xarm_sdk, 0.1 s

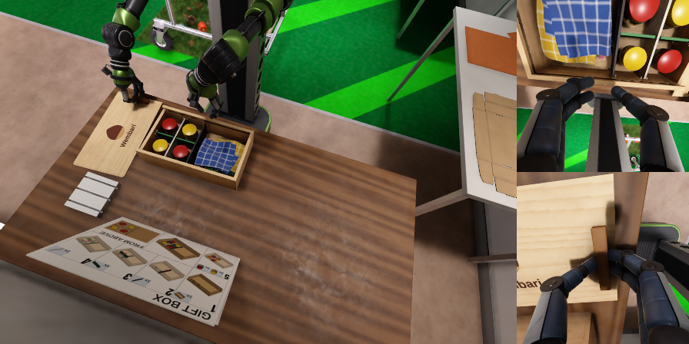R 410 -245 32, -3 -1 -100, -100 -9 3, 11, tips 0 -15 144, 12 14 146, -12 14 146. L 452 108 168, 0 0 -100, 5 -100 0, 23, tips 0 21 145, 12 -20 147, -12 -20 147. Base. Camera 895 403 813, -41 -8 -91, -33 94 7
right.set_servo_cartesian([409.5, -244.7, 31.8, 178.4, -0.3, -84.7])
right.set_gripper_position(77)
right.move_thumb(0.0, -14.9, 144.1)
right.move_index(11.5, 13.6, 145.8)
right.move_middle(-11.5, 13.7, 146.1)
left.set_servo_cartesian([452.4, 108.1, 168.2, -180.0, 0.0, 2.8])
left.set_gripper_position(158)
left.move_thumb(0.0, 20.6, 145.2)
left.move_index(11.5, -20.2, 146.6)
left.move_middle(-11.5, -19.7, 146.6)
base.move(0.0, 0.0, 0.0)

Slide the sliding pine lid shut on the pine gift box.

right.set_servo_cartesian([409.5, -244.3, 42.2, 179.0, -0.1, -84.7])
right.set_gripper_position(3)
right.move_thumb(0.0, 15.2, 126.5)
right.move_index(11.5, -10.0, 134.3)
right.move_middle(-11.5, -12.1, 133.4)
left.set_servo_cartesian([452.3, 108.1, 168.1, -180.0, 0.0, 2.8])
left.move_thumb(0.0, 20.9, 145.5)
left.move_index(11.5, -20.3, 146.6)
left.move_middle(-11.5, -19.8, 146.5)
base.move(-0.1, -0.1, 0.0)
